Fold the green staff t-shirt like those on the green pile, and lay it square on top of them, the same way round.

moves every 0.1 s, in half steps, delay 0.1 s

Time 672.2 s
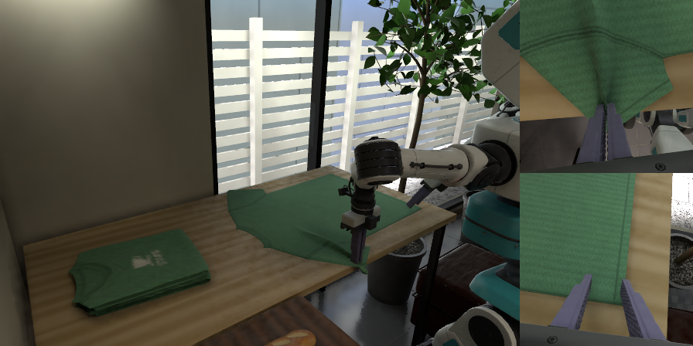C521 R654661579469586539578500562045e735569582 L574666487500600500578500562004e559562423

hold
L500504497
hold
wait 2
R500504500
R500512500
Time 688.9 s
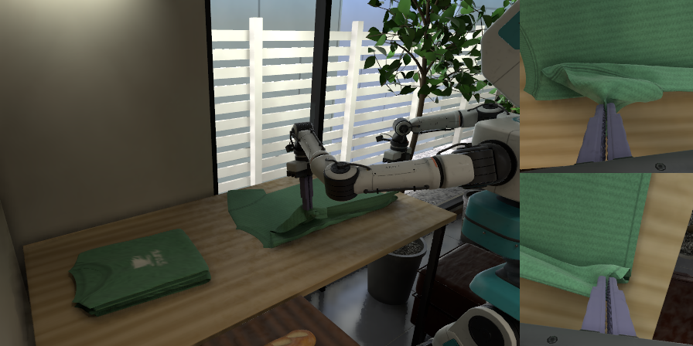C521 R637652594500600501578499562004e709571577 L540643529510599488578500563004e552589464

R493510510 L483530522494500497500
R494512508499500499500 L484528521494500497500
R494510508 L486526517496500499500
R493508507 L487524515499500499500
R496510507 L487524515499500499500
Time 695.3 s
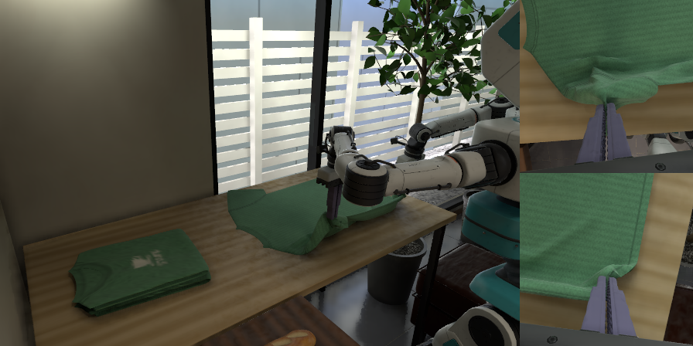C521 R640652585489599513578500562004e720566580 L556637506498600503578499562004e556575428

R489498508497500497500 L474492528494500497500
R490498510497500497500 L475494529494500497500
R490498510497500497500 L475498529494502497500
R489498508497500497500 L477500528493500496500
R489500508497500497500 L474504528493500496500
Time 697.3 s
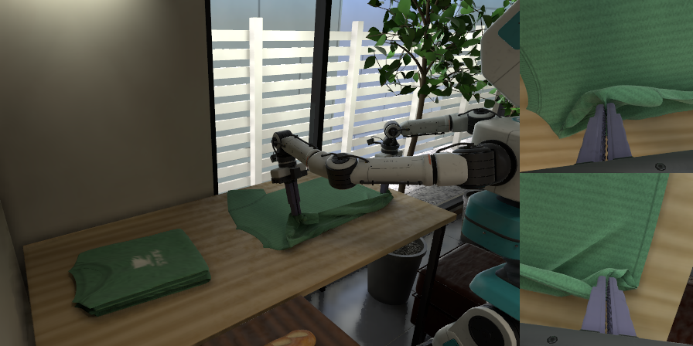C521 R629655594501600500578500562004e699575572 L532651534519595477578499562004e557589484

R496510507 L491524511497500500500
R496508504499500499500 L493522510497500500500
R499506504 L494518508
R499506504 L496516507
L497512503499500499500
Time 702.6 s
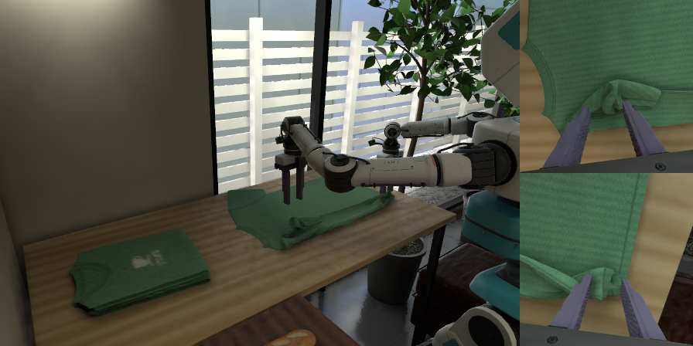C521 R635658602502600497578500562050e700578572 L529639538503600496578500563050e553586471

R503498503
R500492500501500501500
R499486499503500503500
R499480499504500504500
R497474497504500504500
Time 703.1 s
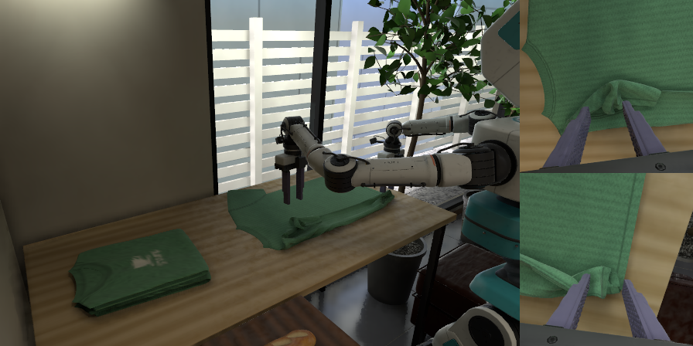C521 R635656603501600498578500562050e702577573 L529639538503600496578500563050e553586471

R496468496507500504500
R497468494507500504497
R499468496506500506500
R497468497507500507500
R499466496508500506500
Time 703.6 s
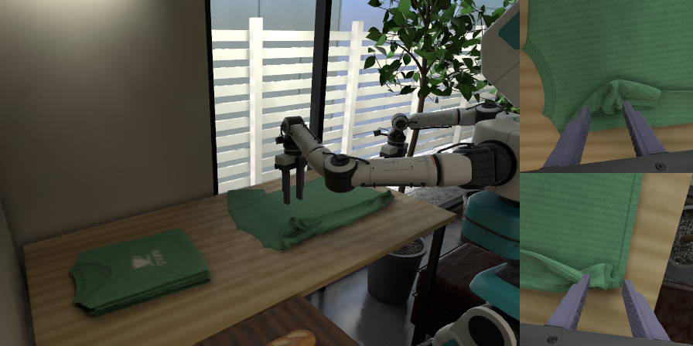C521 R635647602496600505578500562050e708570576 L529639538503600496578500563050e553586471

R497468494508500506500
R499474496506500506492
R500482497503500503500
R500490500
hold
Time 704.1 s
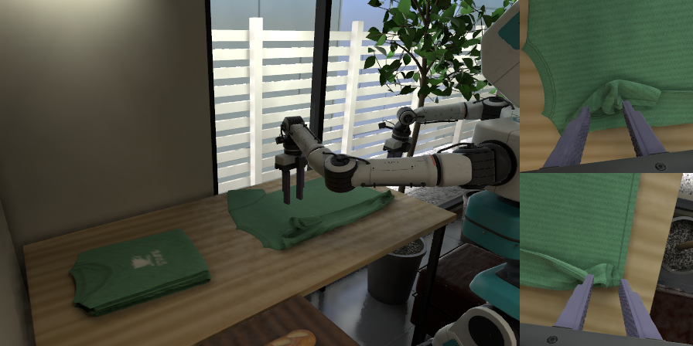C521 R634640601491599511578500562040e713565577 L529639538503600496578500563050e553586471

hold
hold
B500500506
B501500517
B502500529
R497500497 L497502497 B502500540
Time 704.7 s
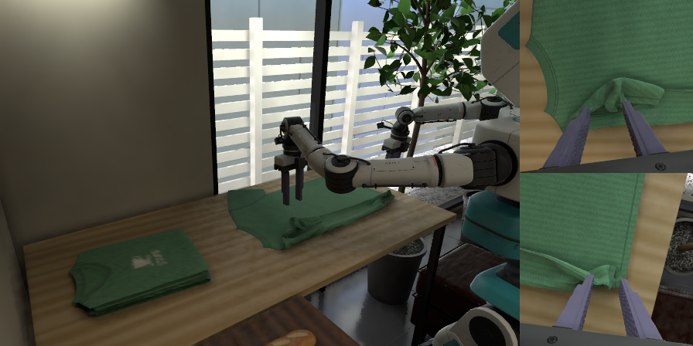C521 R631640600491599510577500564040e710565578 L528638534503600496577500564050e553586468

B502500550
L500500497 B503500559
R497500500 B503500566
L499500498 B503500571
B504501574
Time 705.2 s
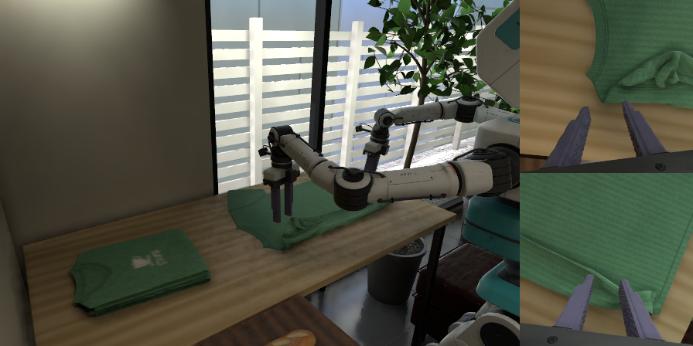C521 R605640586489599508562500578040e687565581 L517639501504600497562500578050e555586442

B504501575
B504500575
B503500572
B503500567
B503500561
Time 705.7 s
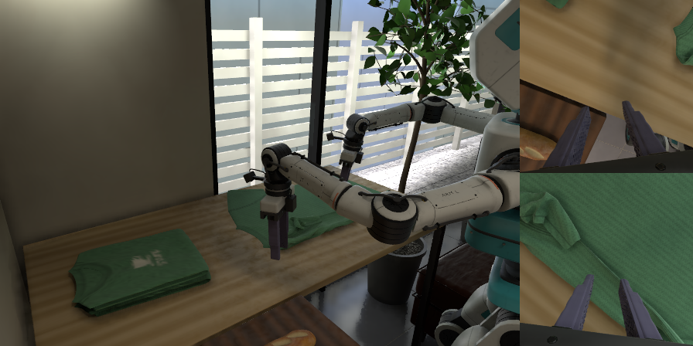C521 R574640559488599505537500593040e653565577 L513639453505600498537500593050e567586407

B503500553
L500500502 B502500544
R502500502 B501500533
L500500502 B501500522
B501500510
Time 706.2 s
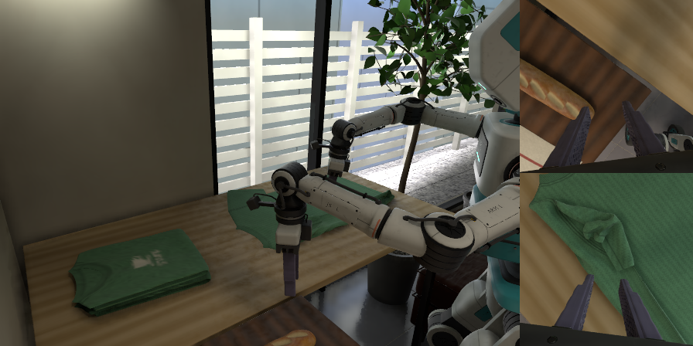C521 R558640537487599503519500598040e633565570 L519639421505600499519500598050e580586386

R500500504 L498500504 B507500502
B519500499
B529500499
B529500500
B517500500
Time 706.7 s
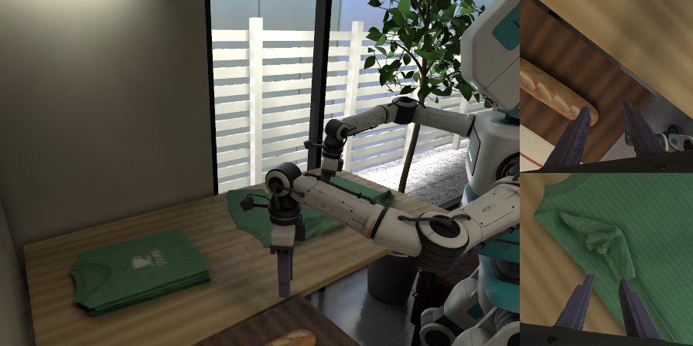C521 R551640539486599502517500598040e625565573 L513639422505600499517500598050e575586388

L504496498 B506500496
B503500486
B507500472
L496502504 B512500459
R498502504 L498502504 B516499448
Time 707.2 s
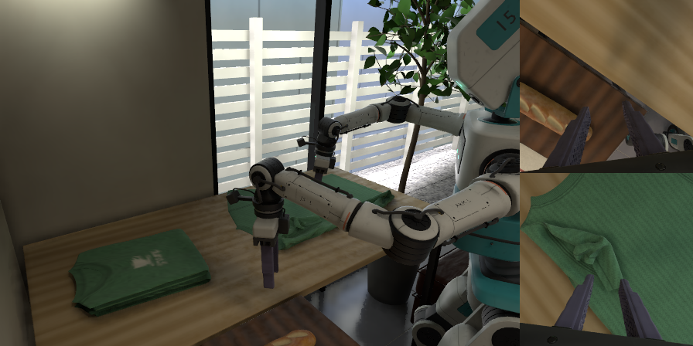C521 R548640546487599503522500598040e624565578 L505638432505600499522500598050e565586395

L500500504500502500500 B519499440
R502500502 B522499433
B523499429
R501500502 B523498427
B522498428
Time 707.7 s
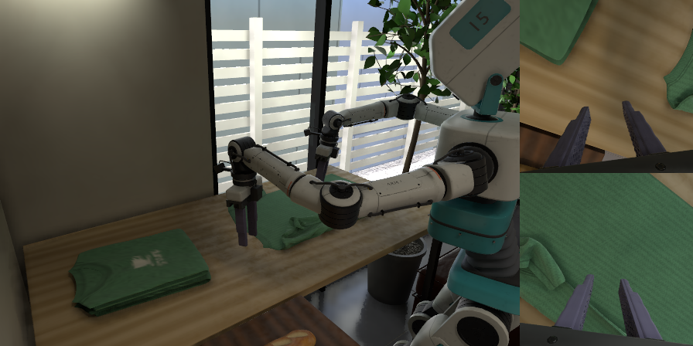C521 R559640580488599506544500590040e640565593 L490639479505600498545500589050e540586429

B521499431
B520499437
R499500498 B518499444
B514499454
R499500498 B510499466
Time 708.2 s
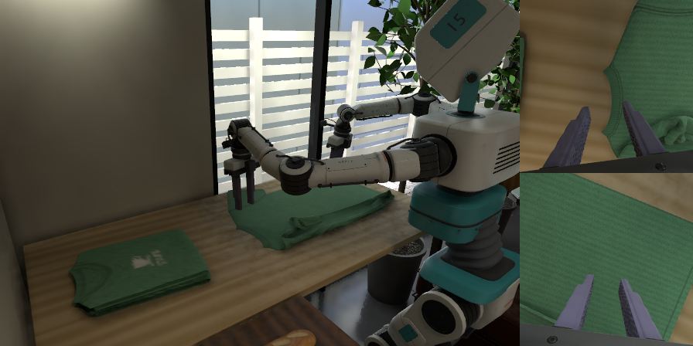C521 R579640612489599509565500576040e661565604 L487639532504600496566500575050e522586471

L499498496 B506500479
hold
R498500497 L498500497
hold
hold
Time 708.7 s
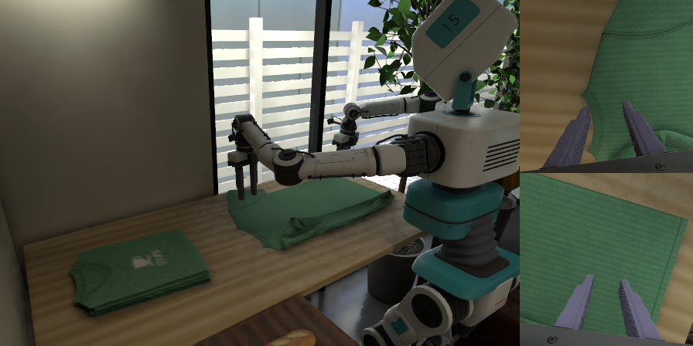C521 R586640620490599509571500571040e667565605 L488639545504600496571500570050e520586482

hold
hold
hold
R500496500 L500496500
R500482500e500482500 L500482500e500482500
R500466500e500464500 L500466500e500464500
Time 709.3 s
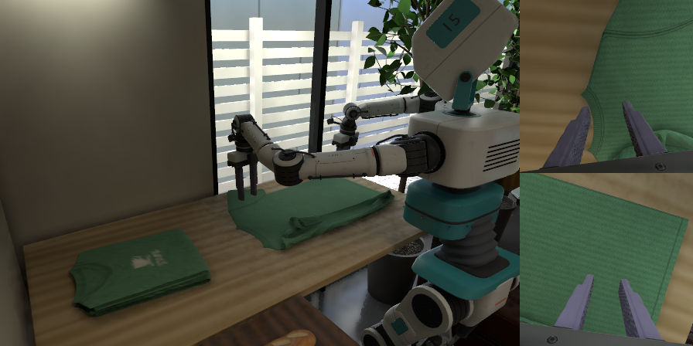C521 R586640620490599510571500571040e666565605 L488638545504600496571500570050e520586482

R500454500e500456500 L500454500e500456500
R500450500e500456500 L500450500e500456503
R500450500e500454500 L500450500e500456503
R500458500e500456500 L500458500e500456500
R500472500e500464500 L500474500e500462497
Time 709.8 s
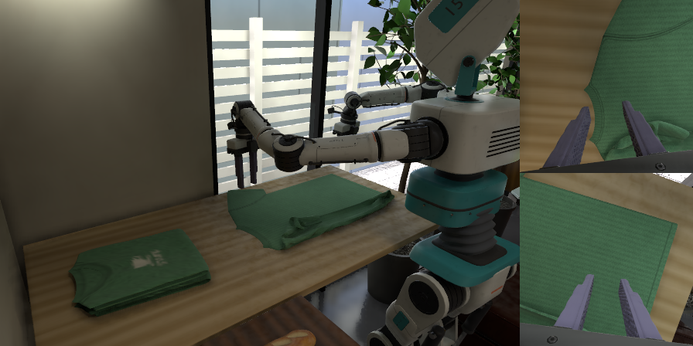C521 R586628620490599510571500571040e666553605 L488626545504600497571500570050e520575483

R500490500 L500490500
hold
hold
hold
hold
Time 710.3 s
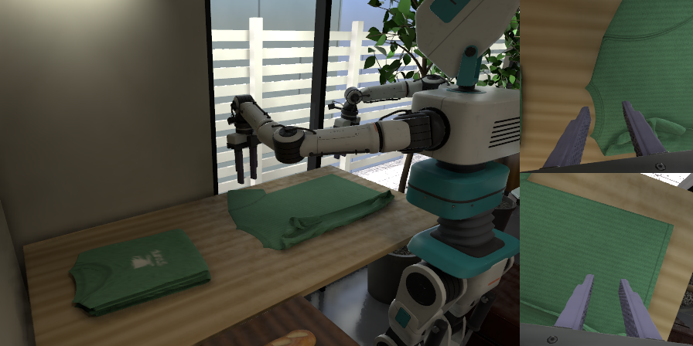C521 R586624620490599510571500571040e666549605 L488623545504600496571500570050e520570482

R510502497 L507504500501500502500
R522506493501502502500 L517510499504502505500
R536510488504502505500 L526514498506502505500
R546512485505502504496 L534516499509502506500
R558516481505504504500 L543522497512502509500
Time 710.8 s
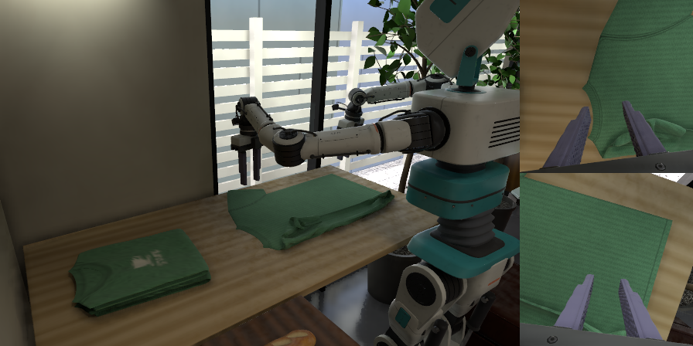C521 R590626618489599511571500570040e672548608 L492624545501600499572500570050e519571478

R566518477506504505495 L549528495513504510503
R570520476506504505500 L552528495514504512500
R570522476505504506500 L553526497514504512500
R566522477505504506500 L552528495514504512500
R563522477506504505497 L549528495514504512500
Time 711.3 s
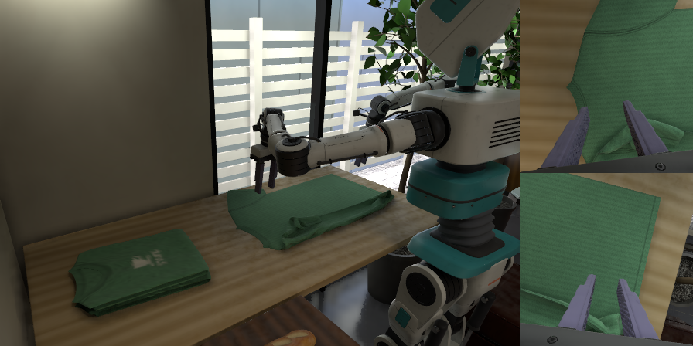C521 R608631612484597518574500568035e691546612 L505631544490599511574500567053e521572462

R557520476506504505500 L545526493514504512500
R551520478506504505500 L542526493513506510500
R547522482505504504500 L541526494513506510500
R542522483505506504500e530506500 L537524492514504512500
R535522483506504505500 L534522492514504512500
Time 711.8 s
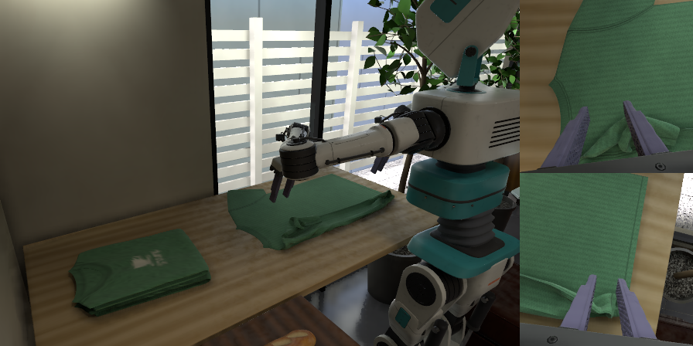C521 R623637606479595525576500565032e705548613 L518639543479595525577500564053e523570451

R529520483508502507497 L533522490513504510500
R527522482506502505497 L530522490512502509500
R522522483506502505500 L530522490512500509500
R521520484509500506500 L527522489512500509500
R521520484509500506500 L527520489512500509500
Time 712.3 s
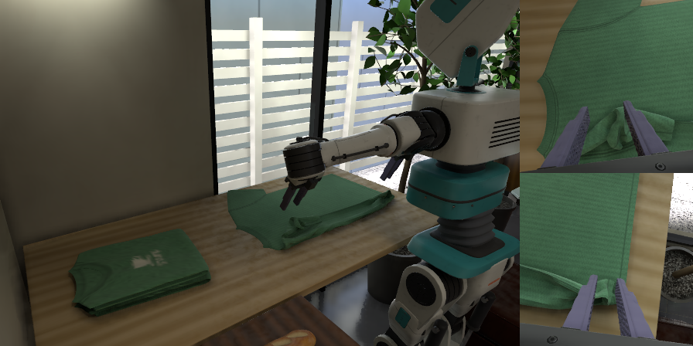C521 R632642601474591532578500562029e710553613 L527645540470588537578500562053e525568445

R519520485508500507500 L527518489510500507500
R517518487508500507500 L524518489510500507500
R516520488506500505500e504520502 L521518489510500510500
R514520489506500505500 L521518489510500510500
R510518490506500505500 L518518491510500507500
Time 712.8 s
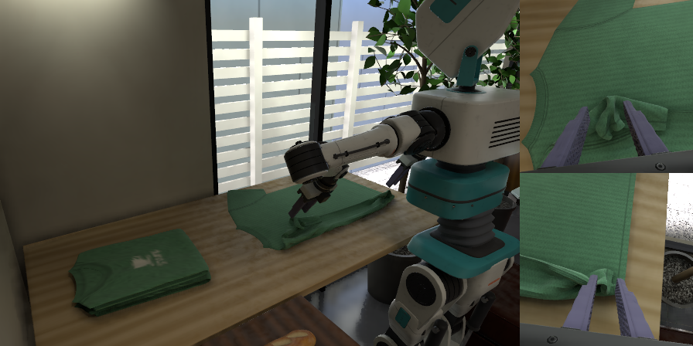C521 R637648597469587539578500562029e713560613 L534650537463581546578500562053e526570443

R510518493506500505500 L516514491510500507500
R508516494506500505500 L513512490508500507500
R505512494506500505500 L511510491508500507500
R504510495505500504500 L508508494506500505500
R499510496502500503500e488504501 L507508492505500504500
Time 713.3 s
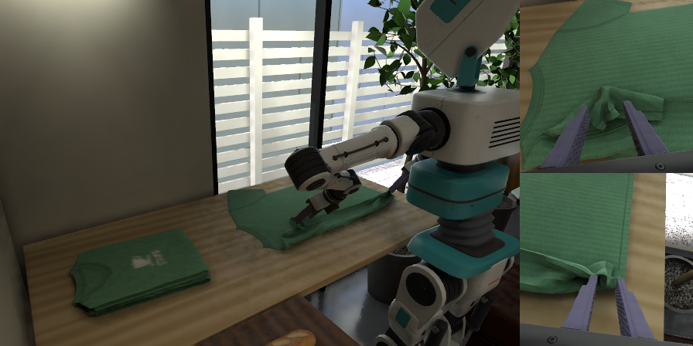C521 R639652595465583544578500562029e713566612 L538654534458574553578500562053e527573443

R494508492502498503500e442462509 L504506495505500504500
R499504498e406416509 L502504496
R505502506502502499500e432434504
Re477478500
hold
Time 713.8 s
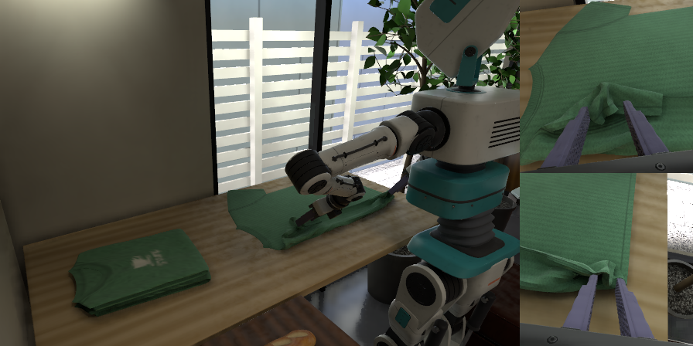C521 R639654595463581546578500563029e700556614 L539656533456571555578500563053e527575442

hold
R497506502e473484498 L497508500
R494512505e452470496 L496514501
R492514509e465482497 L496518501
R492514509 L497516502
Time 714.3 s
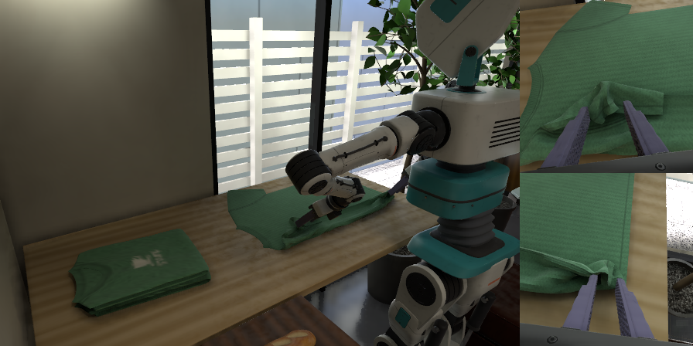C521 R639655595463581546578500562029e694553613 L539657533456571555578500562053e527575443

R493514508499500498500 L497516502
R493514508 L496516501
R494512505 L496512501
R497508502 L497508502
hold
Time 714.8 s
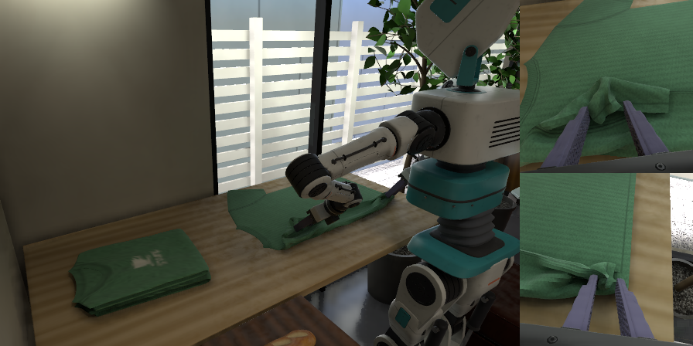C521 R637659598464581546578500562029e692554613 L537661533456571555578500562053e527577443

hold
R500500500500500500490 L500500500498500501490
L500500500500500503490
L500500500501500502490
L499500498500500500490
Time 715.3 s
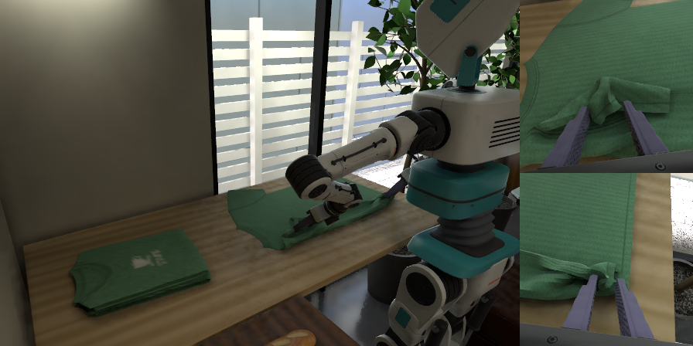C521 R637660598464581546578500562029e692554613 L537662534455570555578501562047e528578444

hold
hold
hold
L500500500500500500497
hold
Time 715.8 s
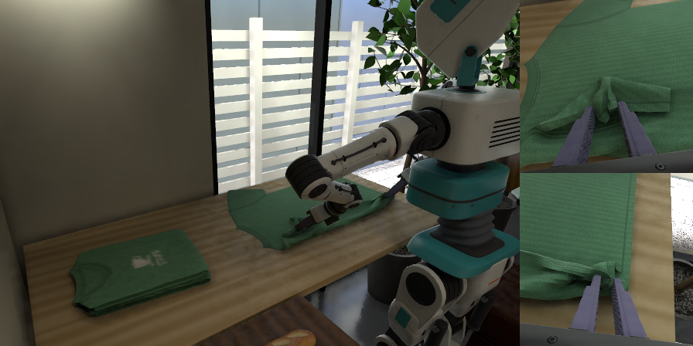C521 R637660598464581546578500562019e692554613 L537662534455571555578501562037e528578444

hold
R500500500500500500491 L500500500500500500490
L500500500500500500490
L500500500500500500490
L500500500500500500490
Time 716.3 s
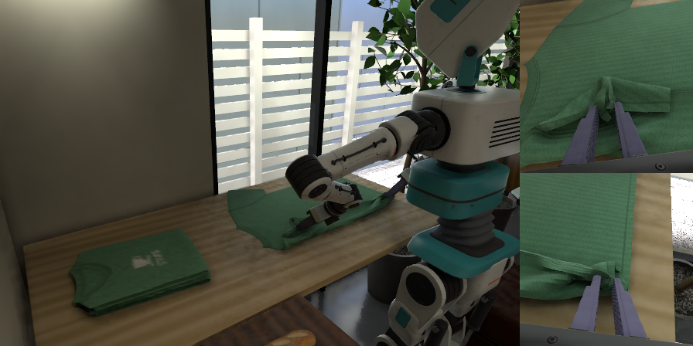C521 R637660598464581546578500562019e692554613 L537662534455570555578501562025e528578444

L500500500500500500490
hold
L500500500500500500503
hold
R500500500500500500495 L500500500500500500493
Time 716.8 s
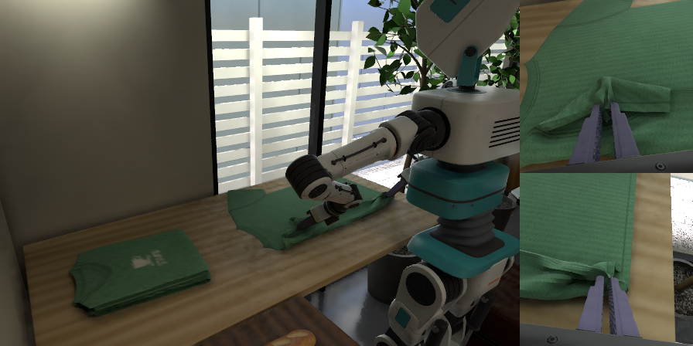C521 R637660598464581546578500562009e692554613 L537662534455570555578501562015e528578444

R500500500500500500495 L500500500500500500493
L500500500500500500491
L500500500500500500495
hold
hold
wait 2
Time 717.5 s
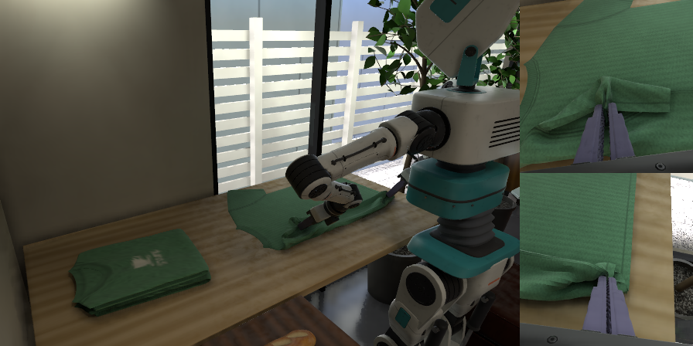C521 R637660598464581546578500562002e692554613 L537662534455570555578501562008e528578444

hold
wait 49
R503498500 L500498500499500498500
R506496498499500498500e514500502 L500496500498500497500
R508494497496500498500e523502500 L501494502496500495500
R509494496495500496500e527498502 L501492502495500496500
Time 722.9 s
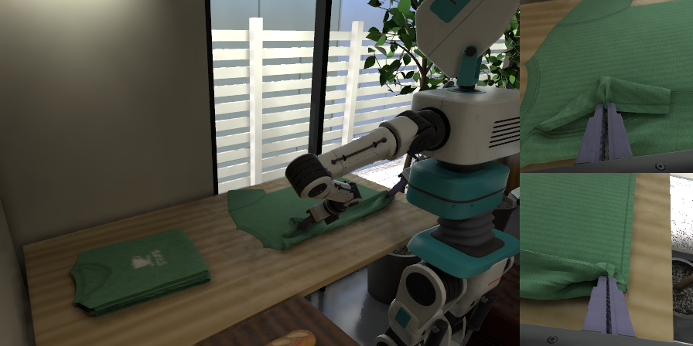C521 R637659597465582545578500562002e693554613 L537661534456572554578500562005e527577444

R510490497495498496500e531492501 L498490501494502495500
R514488495494500495500e528486501 L497490502492500493500
R515486493492500493500e526484498 L495488504491500492500
R515486493492500493500e526484498 L496486505490500493500
R517486492491500492500e529482498 L496486505488500491500
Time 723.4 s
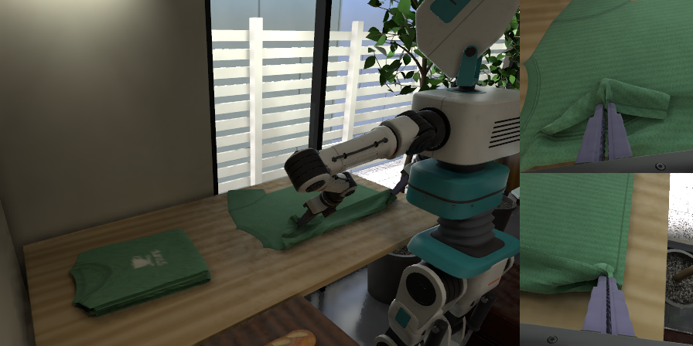C521 R641656596468586540578500563002e701552613 L536658534461578549578500562005e527574444

R518486491488500491500e532482496 L495486506489500489500
R518486494490500493500e531482494 L493488508489500489500
R520488493490500493500e528482494 L493488508488500491500
R521492491490500490500e528486497 L492488509488500491500
R521492491487500490500e528488494 L492488509487500490500
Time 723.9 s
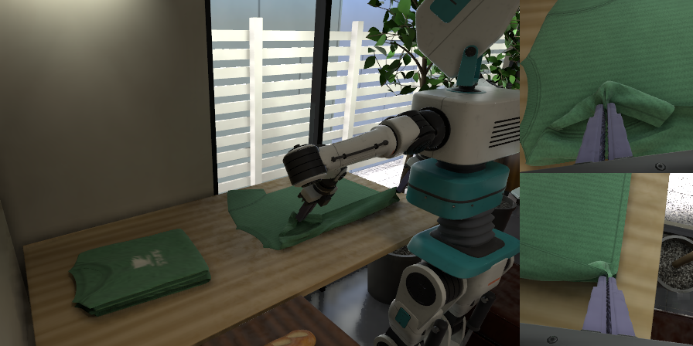C521 R646652594475592531578500563002e709547612 L535655536469586539578500562005e525572445

R521492491487500490500e525488493 L491490512486500488500
R523492490487500490500e525488493 L490492513485500487500
R521494491489500489500e522494496 L487490515483500488500
R517496492489500489500e516496498 L487490515483500488500
R514494495487500490500e512494496 L485492517483500488500
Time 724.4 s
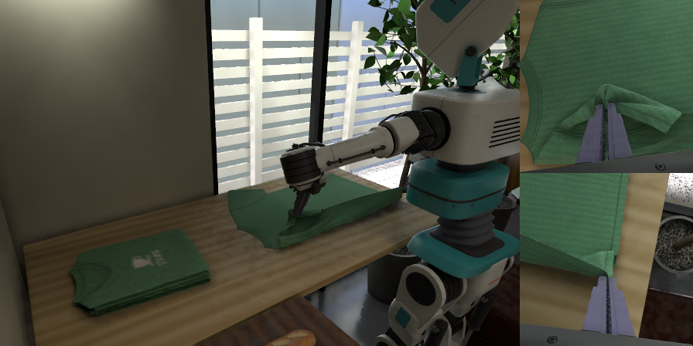C521 R652650591484597519578500563002e716544611 L532652540479594526578500562005e524574451

R509494498487502490500e508496497 L483492518483500488500
R500494503486502488500e500504500 L483494518484500489500
R494494509485500487500e497510502 L482496516484500489500e494508542
R489494519485500487500e494514505 L482496516486500488500
R485494524485500487500e485516507 L484498515486500488500
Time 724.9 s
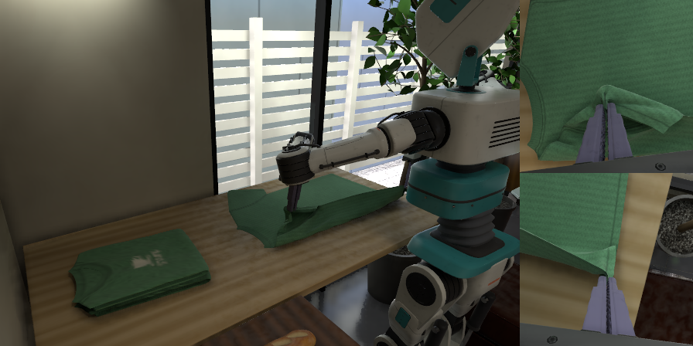C521 R652648592495600506578500563002e717545610 L528650545491599511579500562005e522578462

R482494526485500487500 L485502514484498489500
R479494529485500487500 L485504517486498491500
R479496529486500488500 L487508515487500490500
R481498525484500489500 L485508514487500490500
R483502523487500490500 L485508514488500491500
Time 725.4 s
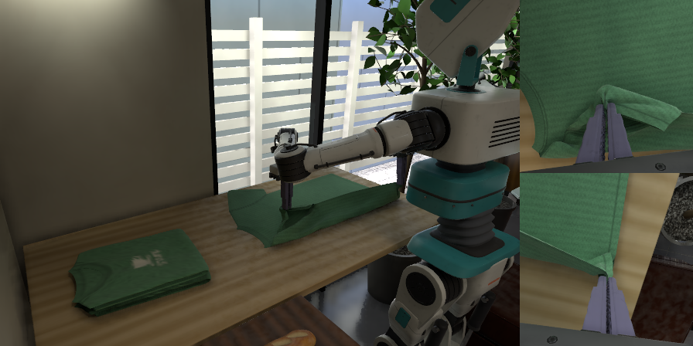C521 R647647599508599491578500563002e710547612 L524651549503600497578499562005e522581474

R483504523489500489500 L487508515487500493500
R483508521487500490500 L487510513486500491500
R484512522488500491500 L489510511487500490500
R484514522490500490500 L490512510488500491500
R485514519490500490500 L490510510490500493500
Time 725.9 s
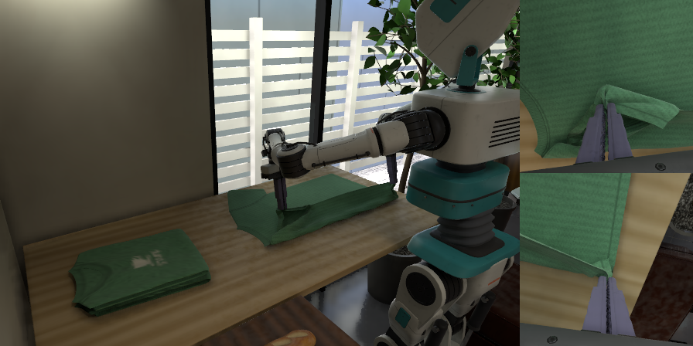C521 R642649605517596478578500563002e699552613 L521653552513598485578499562005e523583487

R486514518490500490500 L492510509491502494500
R489514516490500490500 L492508509492502496500
R490516513491500492500 L492508509492500496500
R491516512492500493500 L492510509494500495500
R491514512492500493500 L493512508494500495500
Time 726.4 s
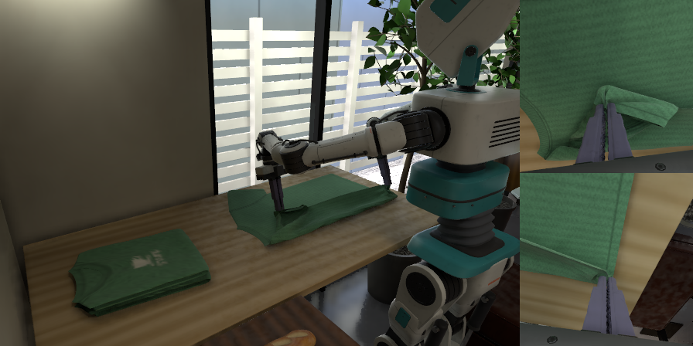C521 R638653609526591469578500563002e687559613 L518656555519595476578500562005e526584498

R492514509494500495500 L494510505495500496500
R493514508494500495500 L494508505495500496500
R495512506494500495500 L496508505495500496500
R496512505495500496500 L498508504495500496500
R498512504496500495500 L497506502496500498500
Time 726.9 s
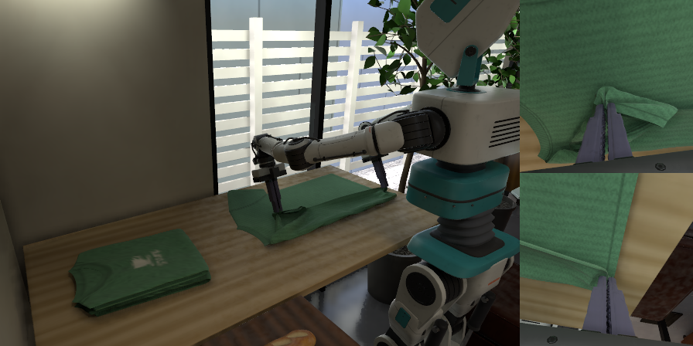C521 R636657612530587462578500563002e679565611 L517659556523593471578499562005e530585507

R497510502498500497500 L497506502497500500500
R498508501498500497500 L498506501497500500500
R500506503 L498504501496500498500
R500504503499500498500 L498504501
hold
